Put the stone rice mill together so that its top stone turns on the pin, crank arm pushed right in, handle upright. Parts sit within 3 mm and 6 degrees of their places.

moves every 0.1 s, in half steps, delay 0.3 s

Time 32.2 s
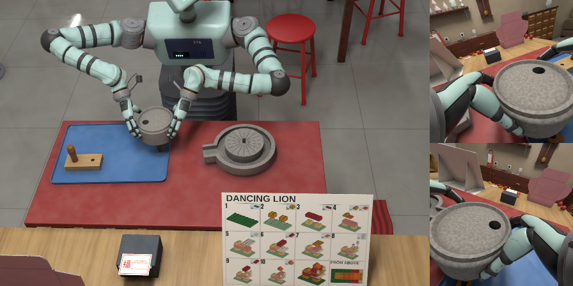C546 R416818578552586495488501401080t511486602i519595601m504589605e333765645 L442818576448586500502501600081t512514602i517408603m503410605e537790597

R612474485498492501500i505478506 L575478495500492500500i506526506
R612474485498492501500 L575478495500492500500
R610474488496494501500e588492434 L573478495500494500500t526471503
R609474488496494499500e595486442 L571476496500494500500t526472503
R609474488496494499500t529530502e596490448 L571478496500492500500i506526506
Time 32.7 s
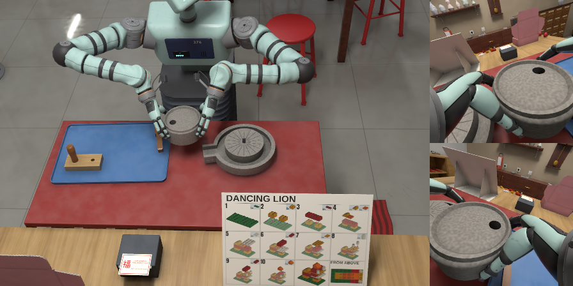C546 R441814572552586499495502400080t511486602i519595601m504589605e348766624 L467814572449586497495500600081t512514602i517408603m503410605e560786608

R608474486496494501500e599496453 L571478494500492500500t526472503
R608478486498494501500 L571480494500494500500i506527506
R607476489498494499500 L571480494500494500500t525472503
R603478492496494499500 L565482495498494501500
R597478493496496499500 L559482495498494501500
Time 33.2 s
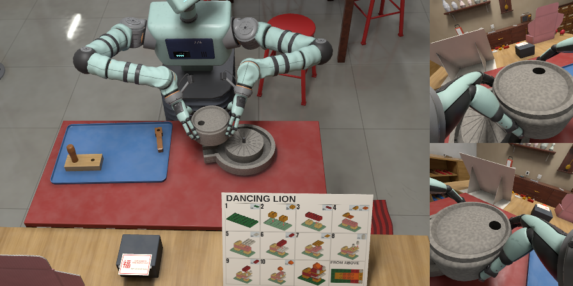C546 R466812566551586502502501400080t511485601i519594602m504589605e370764611 L492811568449586494488500599081t512514602i517408603m503410605e577779626

R587482494498496499500 L549484498i507527506
R574486497 L537488499500498500500
R556492502i505479505 L520494499t524473503i507528506
R543496505 L505498503498500501500
L491494506
